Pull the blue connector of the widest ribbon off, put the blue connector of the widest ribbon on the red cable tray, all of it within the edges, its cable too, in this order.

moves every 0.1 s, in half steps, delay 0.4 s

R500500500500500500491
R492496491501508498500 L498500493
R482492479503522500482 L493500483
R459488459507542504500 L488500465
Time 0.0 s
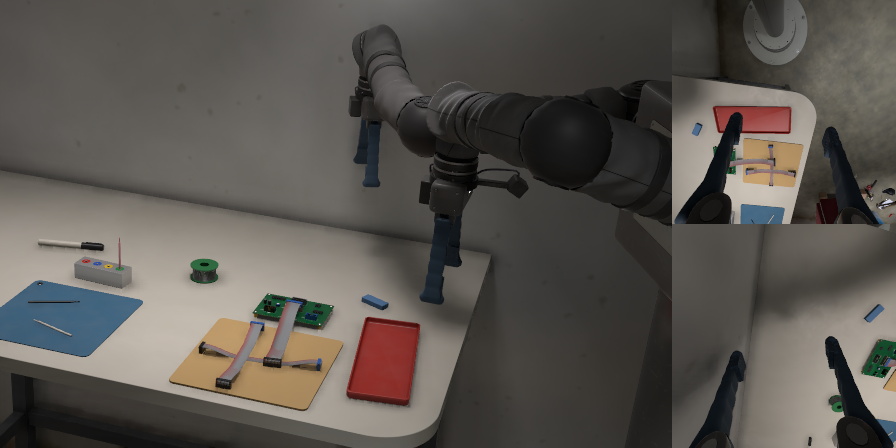C523 R527677733500600500511500401124e545625653 L550667588500600500470500405124e566584508

R436488439512558513481 L482500447
R417496427520566526500 L477500429
R402506424527566539491 L475500417
R396516427530558550500 L473500415
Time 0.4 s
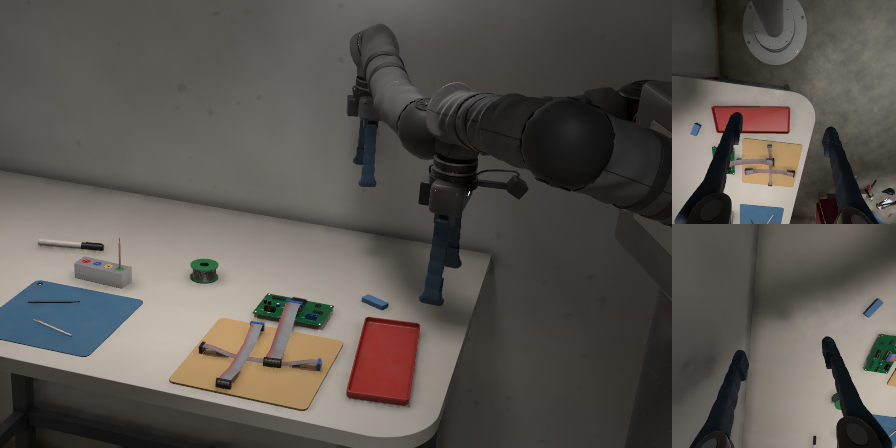C523 R525676731500600501504501400106e545626652 L549667587500600500470500405124e567584508

R396524433532546557491e576652423 L473500418
R395528437531532565500e594656436 L478500431
R393528440530518572490e614666467 L484500446
R393524440522500575500e624668507 L491500465
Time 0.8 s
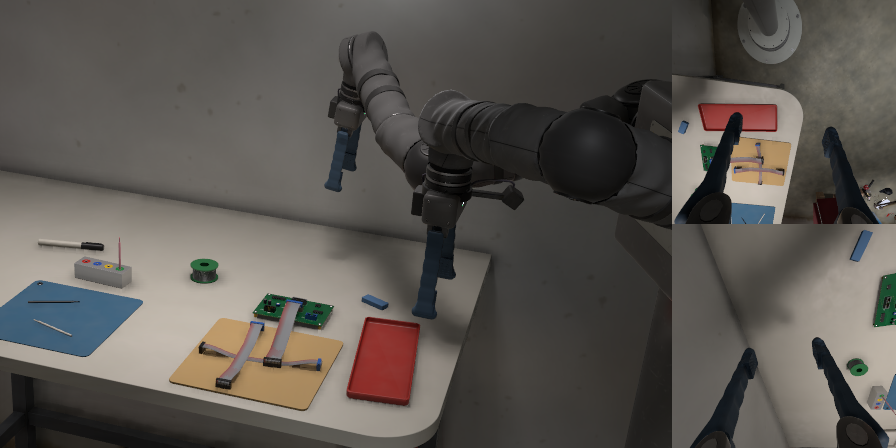C523 R511676720488598516466511407087e549639639 L545667575500600500470500405124e570584499

R400518439512478574491e617642528 L495500482
R412510436496452565500e589602544
R426500435484430555491e557566566
R447494433474410536500e521536598
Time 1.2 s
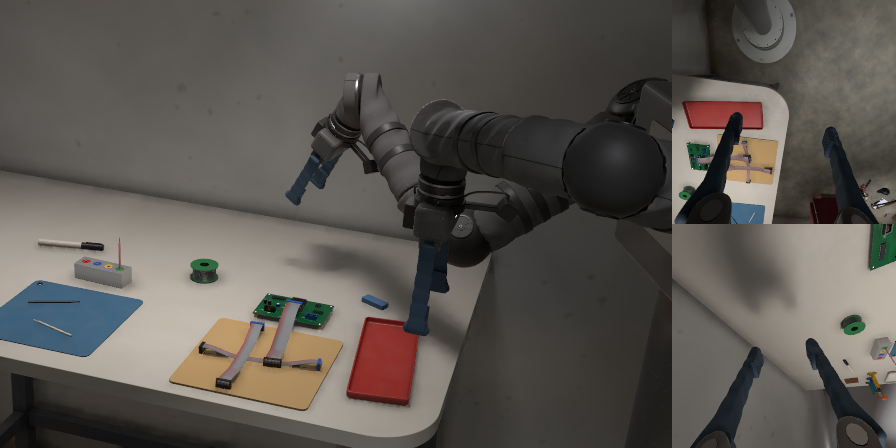C523 R494680710460583538445511417068e563665629 L542667564500600501470501405124e574584489

R471492430473398513491e483500616
R502496419481392489500e461474620
R528504407496392465500e454458619
R549516402521396452500e471464627
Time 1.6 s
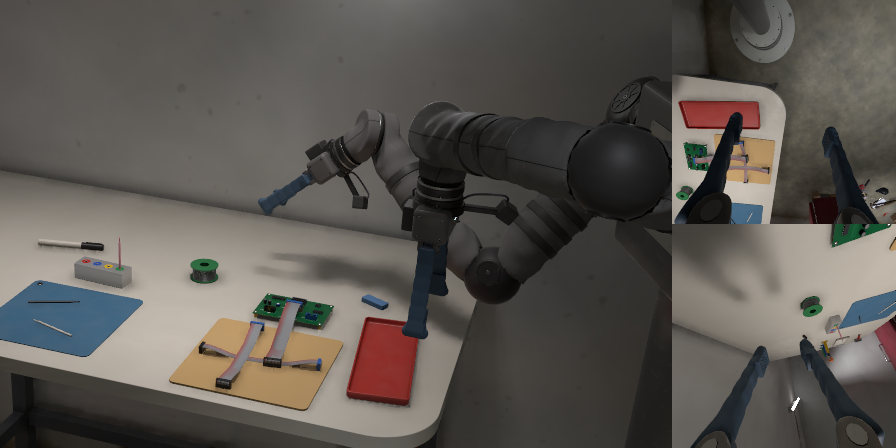C523 R479683698426564519468491406050e578684635 L541667562500600500470500405124e575584488

R560530404543402448500
R563548407558404452500
R562566411568404459500
R556580418567404466500
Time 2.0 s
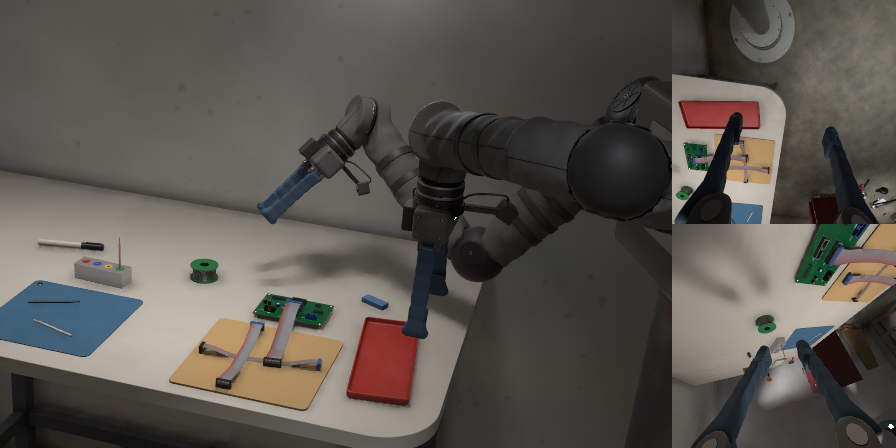C523 R479683683436571470526483405041e574682653 L541667562500600500470500405124e575584488

R546588426562408469500
R531582440549420474500
R518568455535438478500
R509548471523460483500
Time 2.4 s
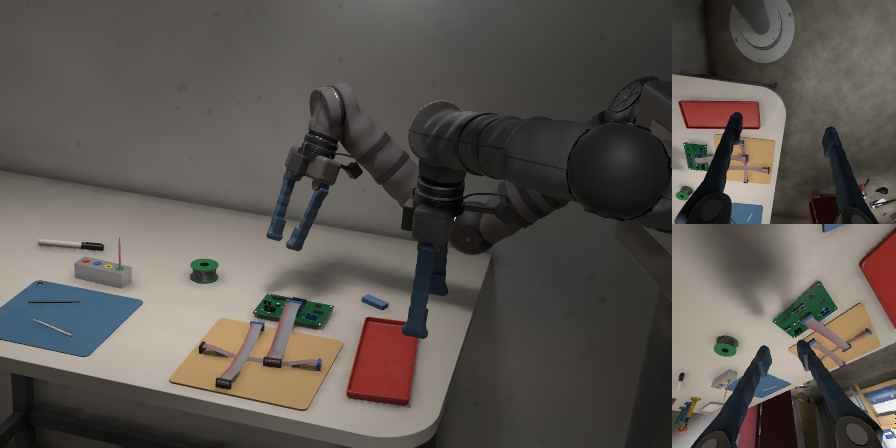C523 R489691666475593475571500429041e574678673 L541667562500600500470500405124e575584488

R505528486512476489500
hold
R500504497
Re500496506
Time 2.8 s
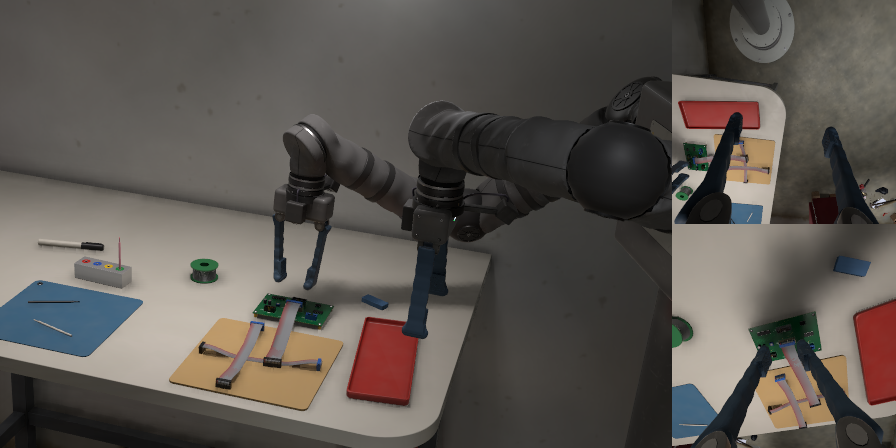C523 R494704656496600496594502467041e571674677 L541667562500600500470500405124e575584488

hold
hold
hold
hold
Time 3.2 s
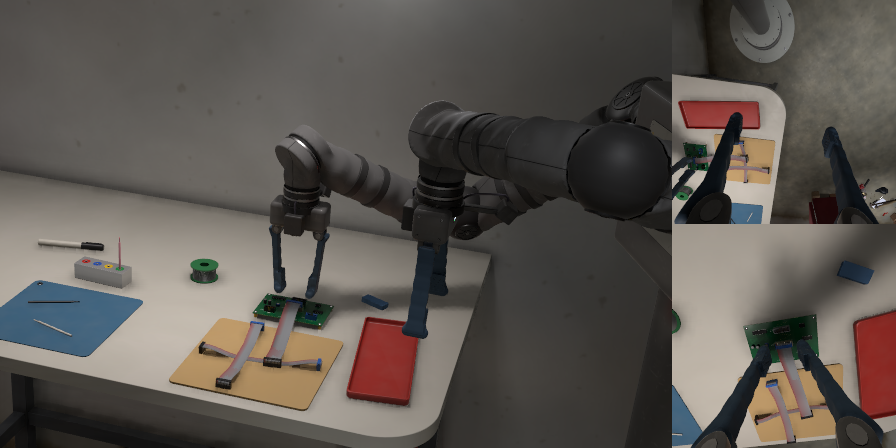C523 R495707655500600500596500474041e570672676 L541667562500600500470500405124e575584488

hold
Re499494510
Re498488520
Re499484526
hold
R500500500500500500500
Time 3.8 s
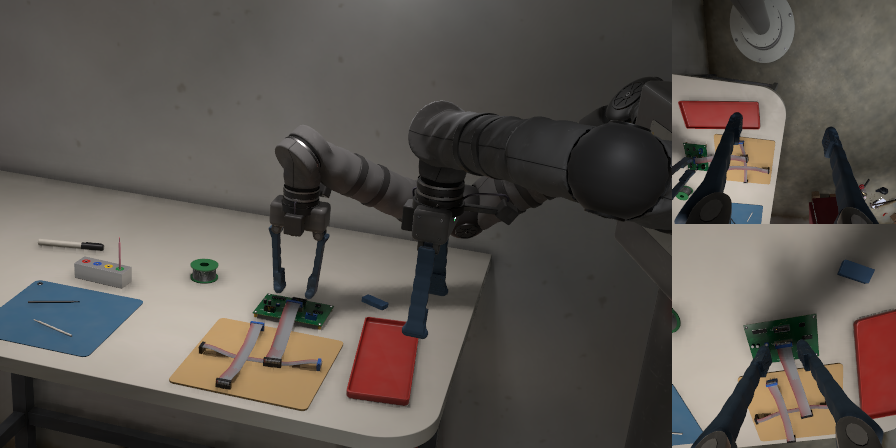C523 R495707655500600500596500474041e569672677 L541667562500600500470500405124e575584488

hold
R500500500
hold
hold
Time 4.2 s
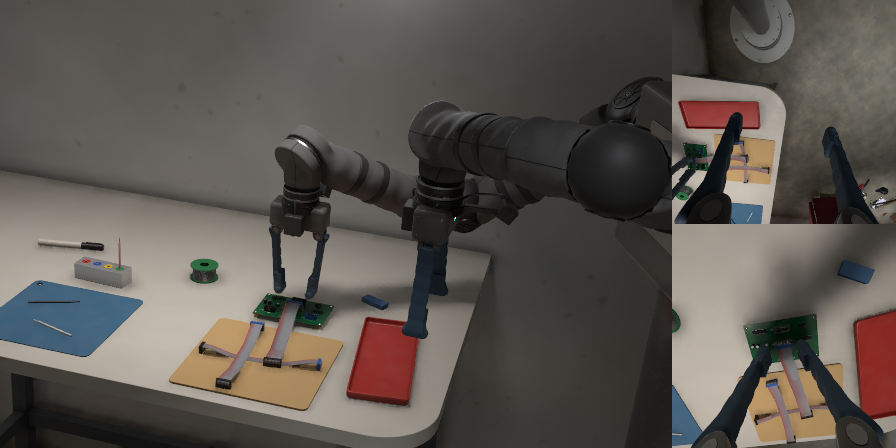C523 R495707655500600500596500474041e569670680 L541667562500600500470500405124e575584488

R500516500
R502532501
R502540501e512528474
R502536501e511524475
R500524500
hold
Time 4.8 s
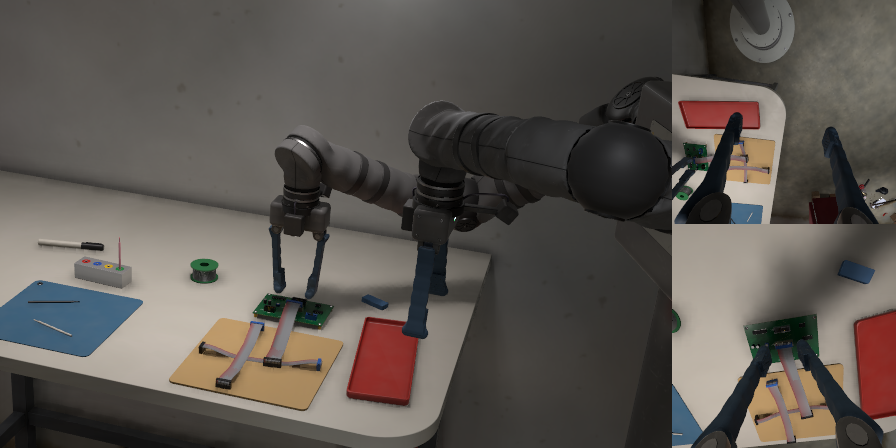C523 R495707655500600500596500474041e569670681 L541667562500600500470500405124e575584488

hold
hold
hold
R500500500500500500460
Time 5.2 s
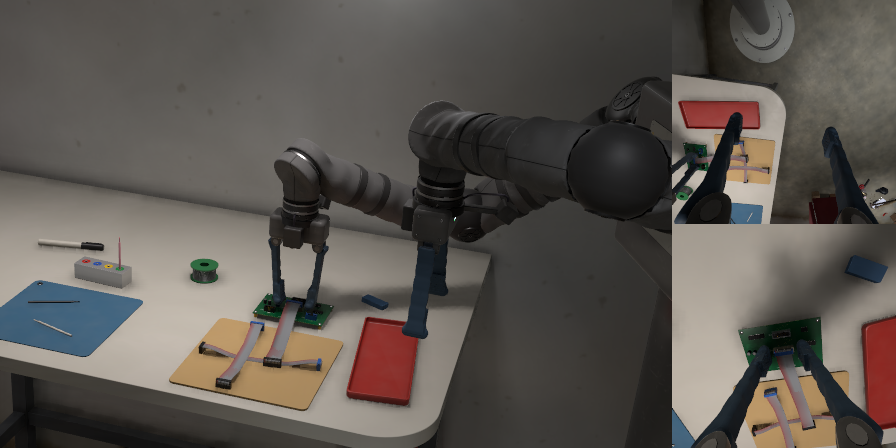C523 R495713655500600500596500474041e571674677 L541667562500600500470500405124e575584488

hold
hold
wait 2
R500498500
R500496500
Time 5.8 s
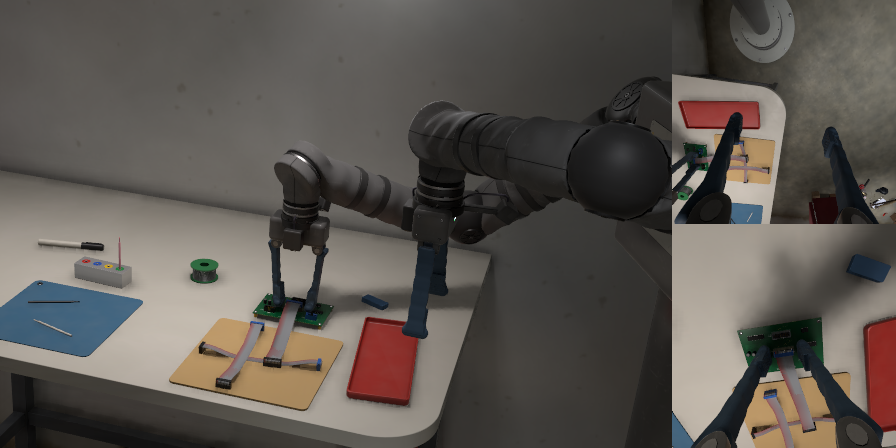C523 R495714655500600500596500474036e571674677 L541667562500600500470500405124e575584488

R500492500
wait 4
R500492500502500504500
R501494498504500511500
R501494498505500518500
R500496500506500521500
R500496500502500510500
R500496500498500490500
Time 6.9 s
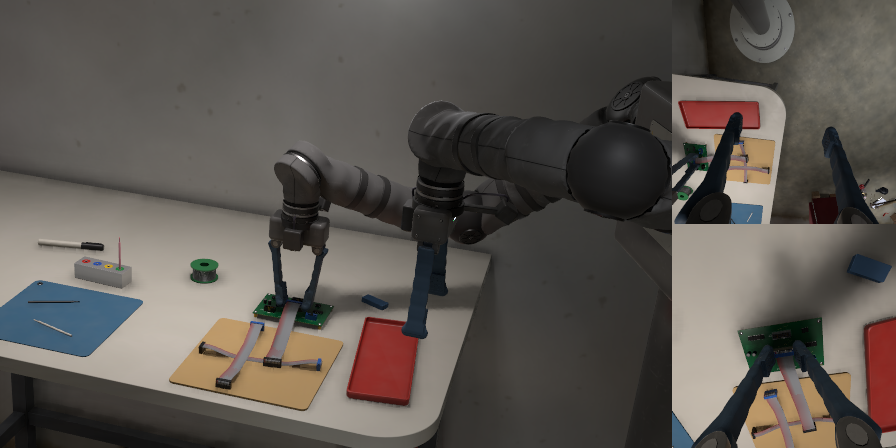C523 R495714655500600500596500474029e572674677 L541667562500600500470500405124e575584488

R500496500494500473500
R500498500489500461500
R500498500493500472500
R500498500498500499500
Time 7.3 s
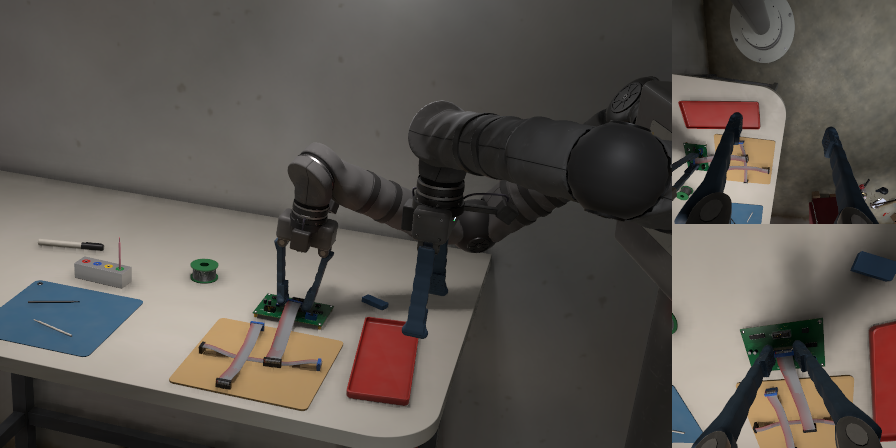C523 R495714655491600502596509474029e575678676 L541667562500600500470500405124e575584488

R503498500507500522500
R503498500511500536500
R503496500507500528500
R500496500499500502500
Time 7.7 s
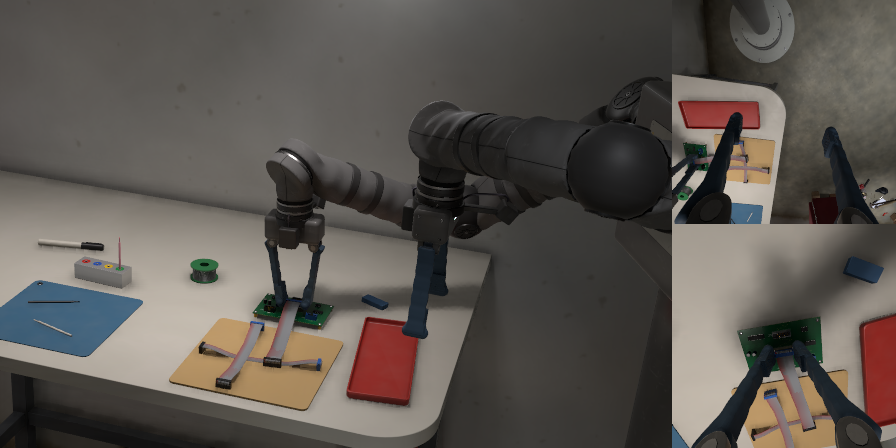C523 R495713655507600498596493474028e568671676 L541667562500600500470500405124e575584488

R500494500493500478500
R500492500490500462500
hold
R502496501500500500500 L500500500
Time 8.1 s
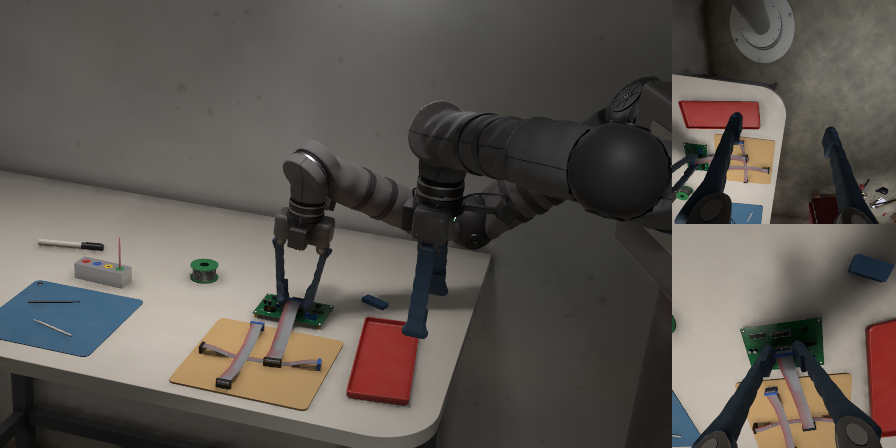C523 R495713655492600503596508474028e574678676 L541667562500600500470500405124e575584488

R503498500504500517500
R502500501504500517500
hold
hold
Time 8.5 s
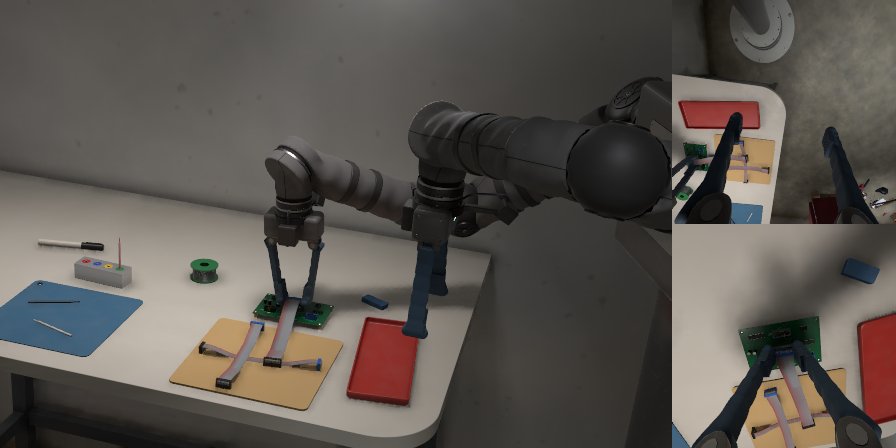C523 R495712655508600498596492474028e567670676 L541667562500600500470500405124e575584488

hold
hold
R500486500499500502500
R500470497496502505500
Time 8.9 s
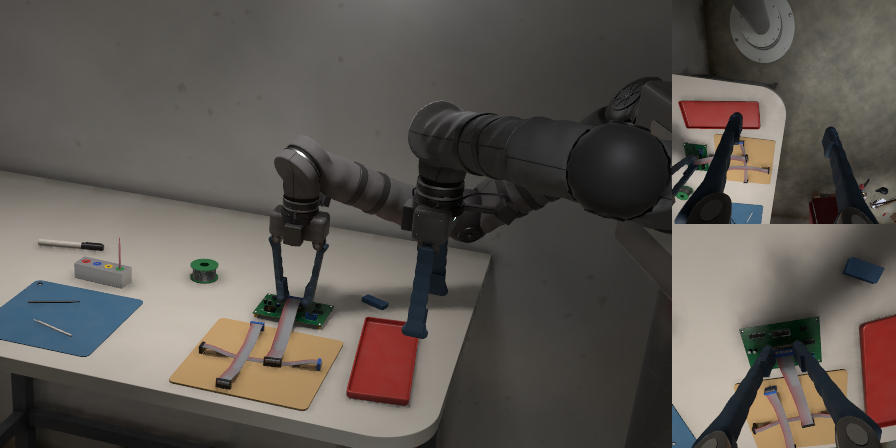C523 R495712655500600500596500474028e571674676 L541667562500600500470500405124e575584488

R498446490488502514500
R497430479480502523500
R499418462471502533500
R499410446462504541500e538548475
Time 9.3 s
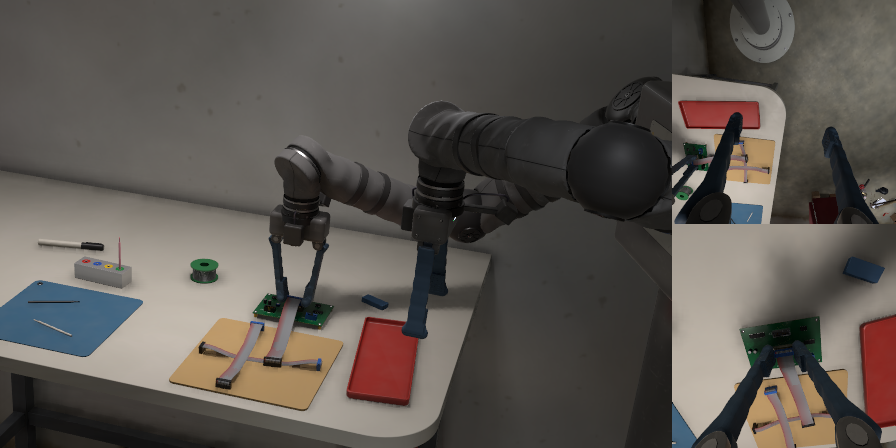C523 R495711655500600500596500474028e571674677 L541667562500600500470500405124e575584488

R500400431456508544500e537552452
R502392422455510543500
R509386420452512540500
R521386425450512536500
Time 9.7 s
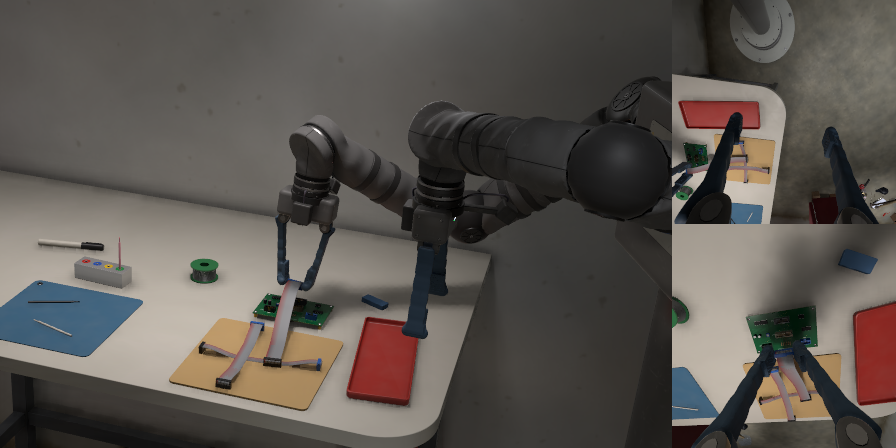C523 R494701652488599490596509472028e573676678 L541667562500600500470500405124e575584488

R551404433454508529500
R581428438461504517500
R608460443473498506500e556540482
R623482448481494497500e560538507
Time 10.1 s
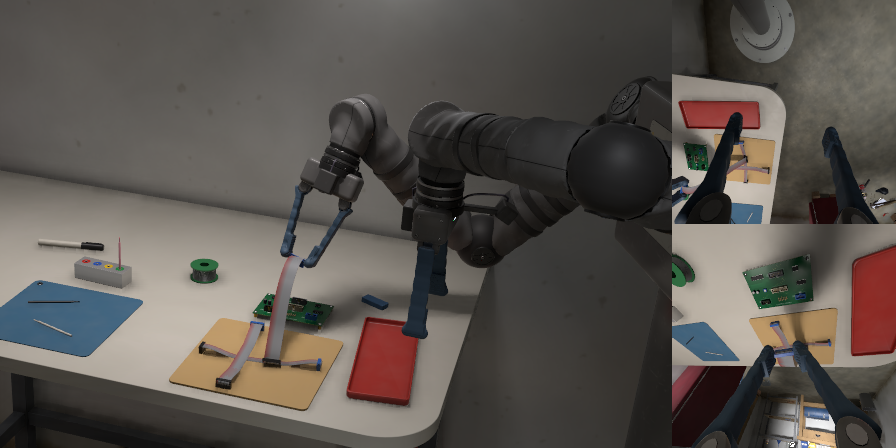C523 R495683639463587467590524463028e579684668 L541667562500600500470500405124e575584488

R631498450485490492500e564536519
R630506452488488489500
R620514457489488491500
R605520462492488491500
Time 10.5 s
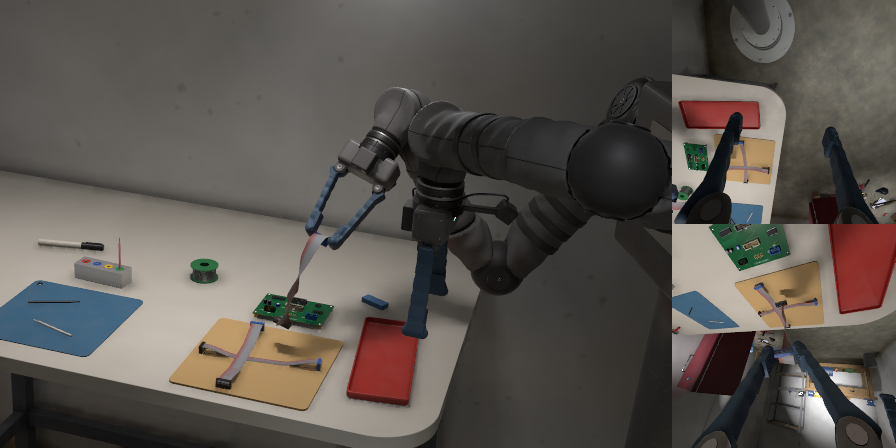C523 R506669629451571450585525453028e586691657 L541667562500600500470500405124e575584488

R580526472
R555528479497494495500
R529522488
hold
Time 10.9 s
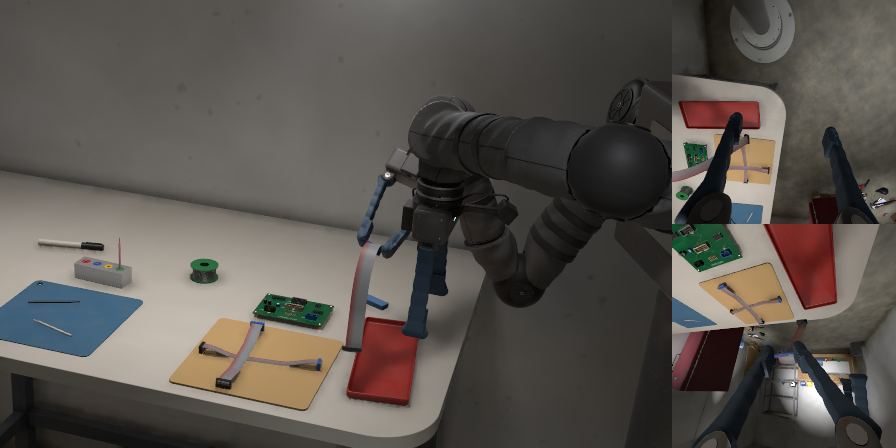C523 R528669621456569443588519456028e597697659 L541667562500600500470500405124e575584488

R504504498
hold
hold
hold
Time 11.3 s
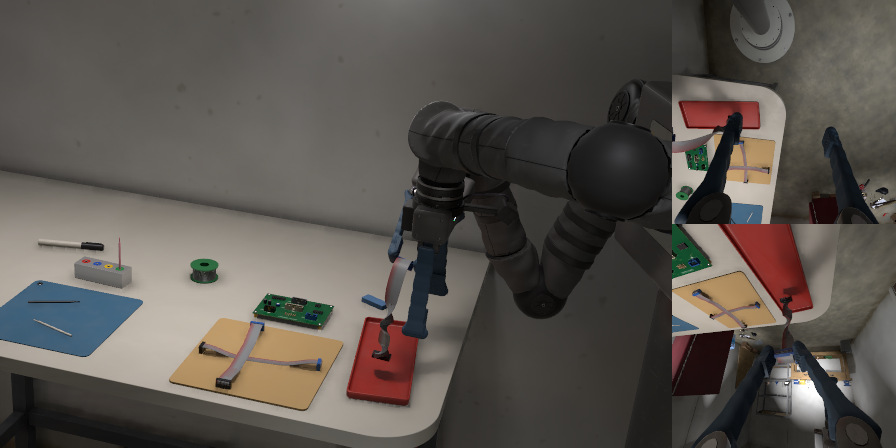C523 R539673617460569439590516458028e606701658 L541667562500600500470500405124e575584488

hold
hold
hold
R499522507504498498500
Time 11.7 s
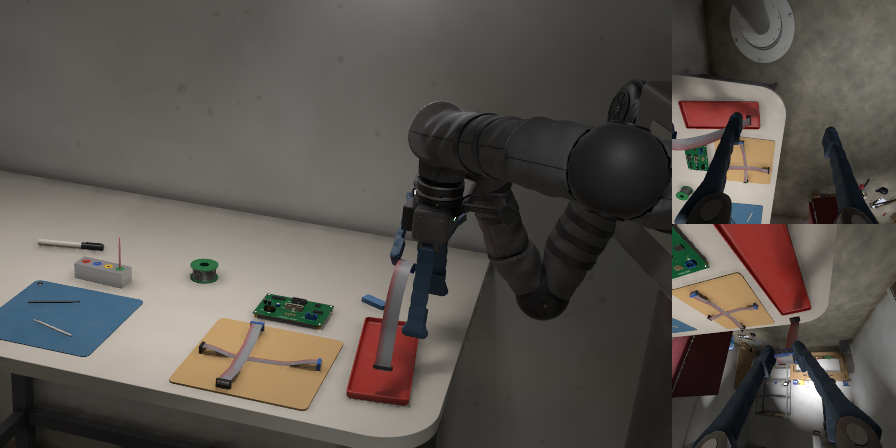C523 R539674617460569439590515459028e607701658 L541667562500600500470500405124e575584488

R498546514508496497500
R499568531518496492500
R499578547527496487500
R500582561536496483500
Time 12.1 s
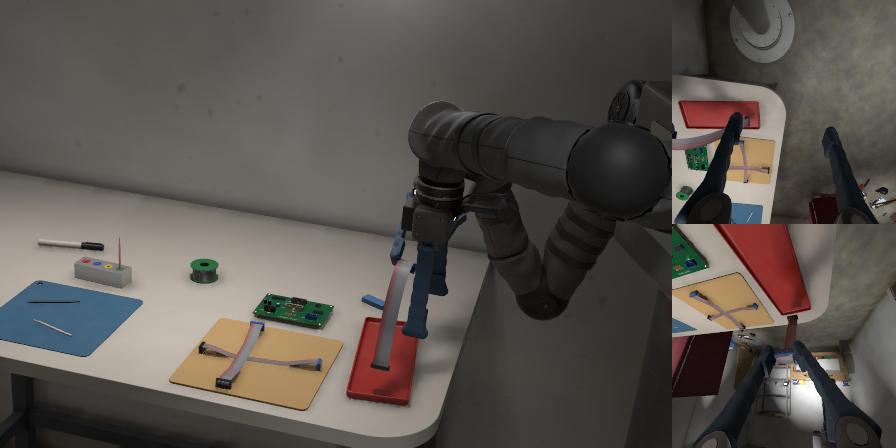C523 R539674617460569439590515459028e607701658 L541667562500600500470500405124e575584488

R497582570538494480500e496478608
R499582571540494479500
R500584569543496479500
R500586561540498479500
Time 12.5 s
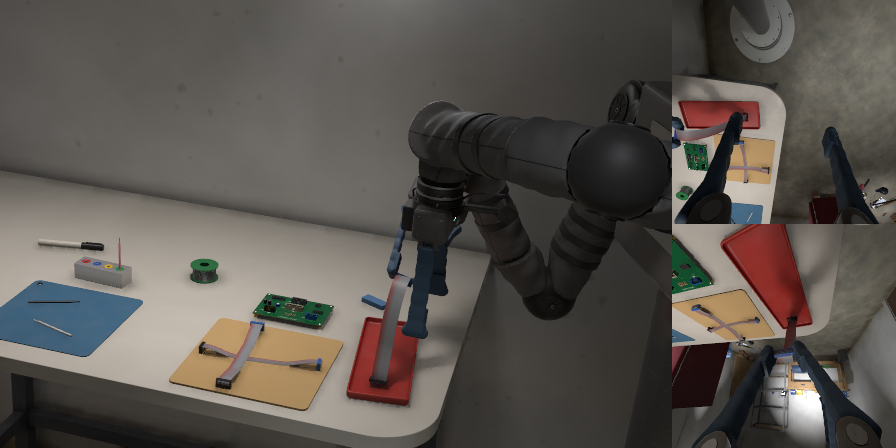C523 R539683621464575444591515462028e610702661 L541667562500600500470500405124e575584488

R499586552536498481500
R500578540530498484500
R499566528525498487500
R501550517518498492500
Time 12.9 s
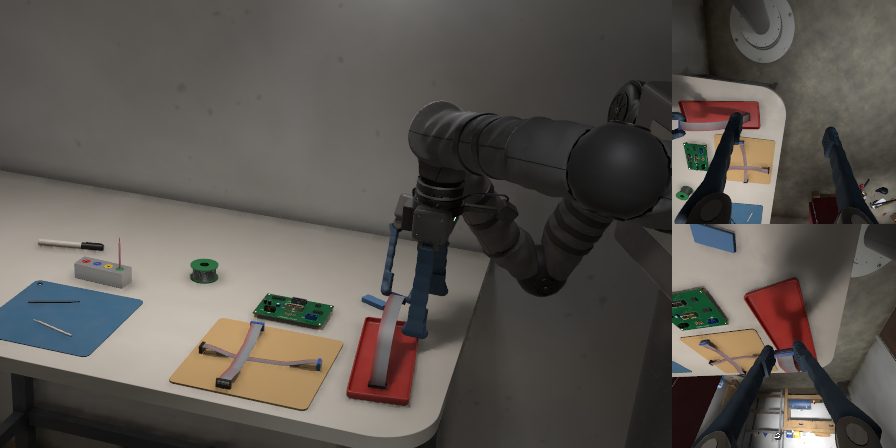C523 R539697633476590463594512468028e609698678 L541667562500600500470500405124e575584488

R499536510512498495500
hold
R500510500
R501502498501500498500
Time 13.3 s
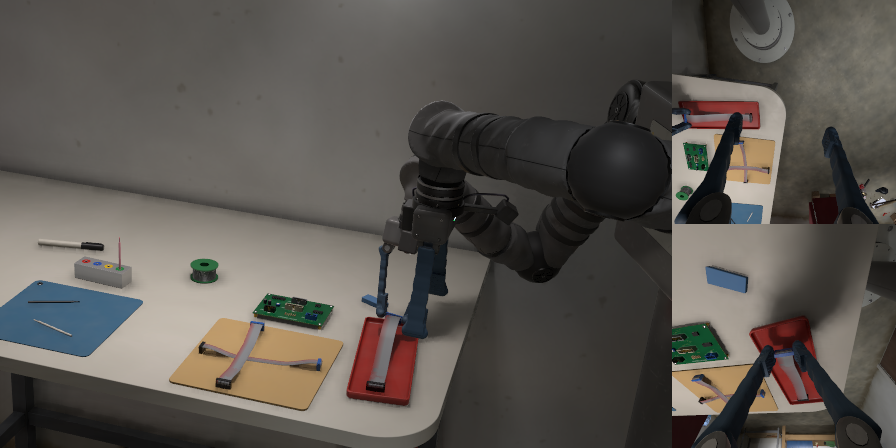C523 R539711640486597480595508472028e609695685 L541667562500600500470500405124e575584488

hold
R500500500
hold
R500500500500500500517
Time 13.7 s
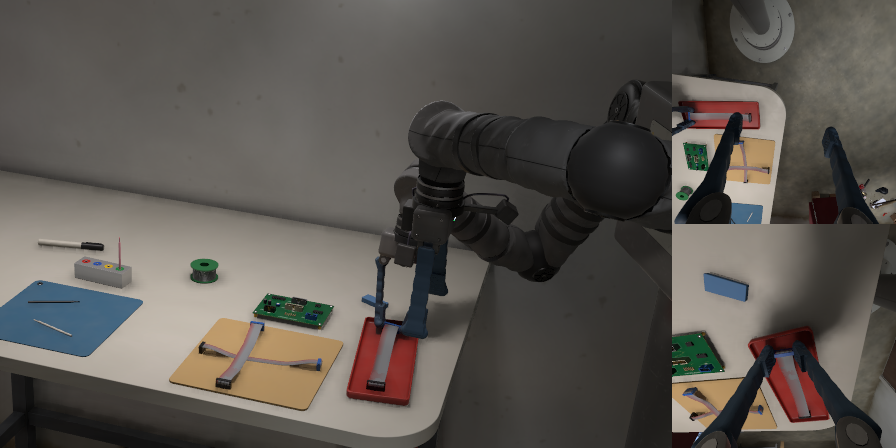C523 R538715641488598485596508473028e609695685 L541667562500600500470500405124e575584488

hold
hold
hold
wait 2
R500488500497500500500
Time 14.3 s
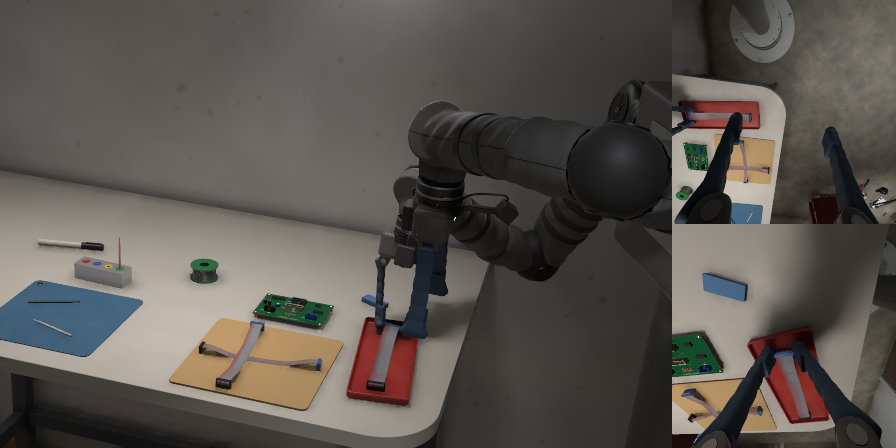C523 R539716641489598486596507473028e608695686 L541667562500600500470500405124e575584488

R501466498495500503500
R500444494485502508500
R498428487475502513500
R496424480469502518500
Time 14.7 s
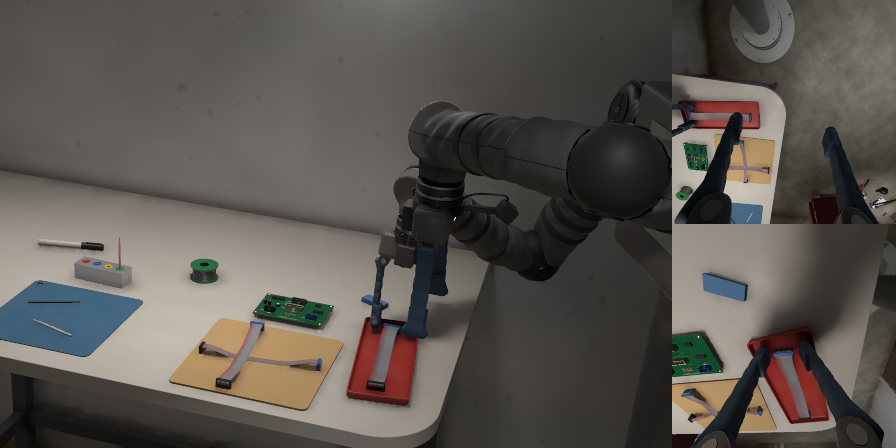C523 R539716641488598486596507473046e608695685 L541667562500600500470500405124e575584488

R493428475464502519500e518524455
R493440475466504518500e521526446
R493456478470504516500e519524445
R495470485479504511500
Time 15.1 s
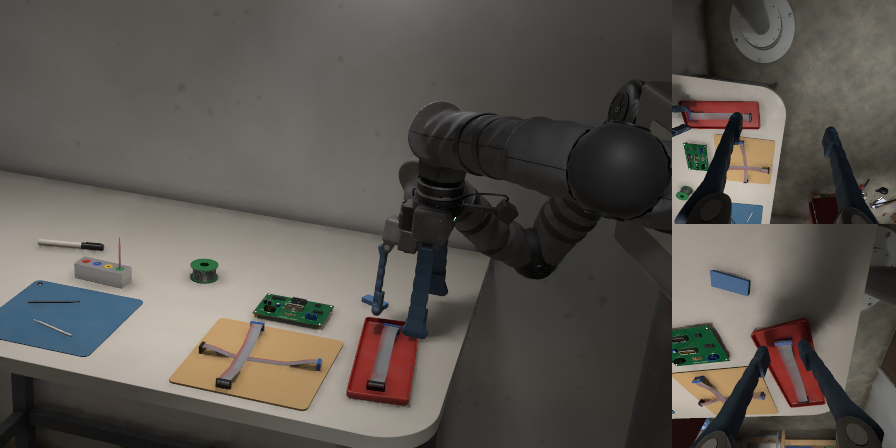C523 R539708640485596479595509471046e608695686 L541667562500600500470500405124e575584488

R497484492489502506500
hold
hold
hold
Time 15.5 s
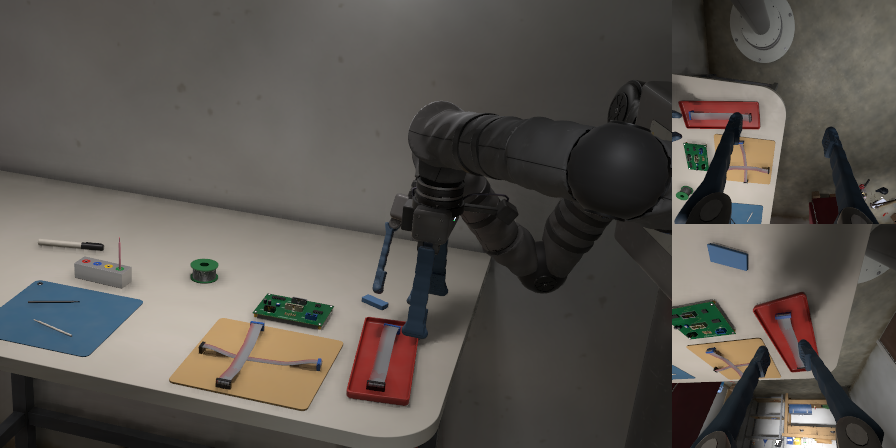C523 R538697636474588461594513468046e611699678 L541667562500600500470500405124e575584488

hold
hold
hold
hold
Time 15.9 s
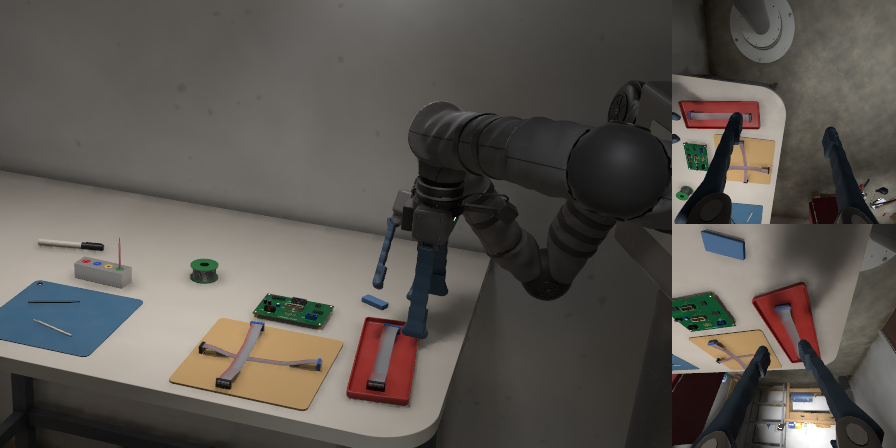C523 R537695635472585457593514466046e612700675 L541667562500600500470500405124e575584488

hold
hold
hold
hold
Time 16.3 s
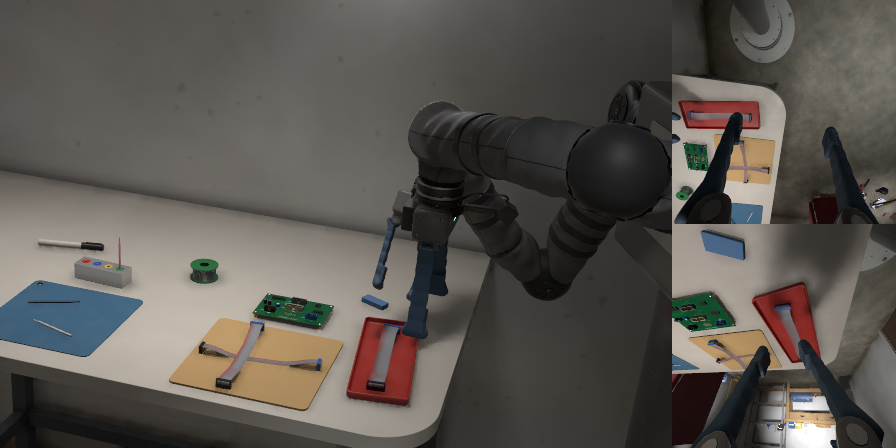C523 R537695635472585457593514466046e612700675 L541667562500600500470500405124e575584488

hold
hold
hold
hold
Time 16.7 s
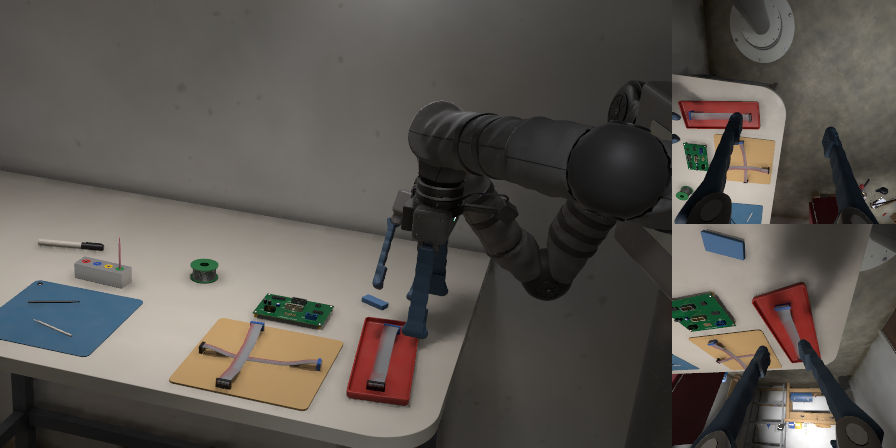C523 R537695635472586457593514466046e612700675 L541667562500600500470500405124e575584488

done
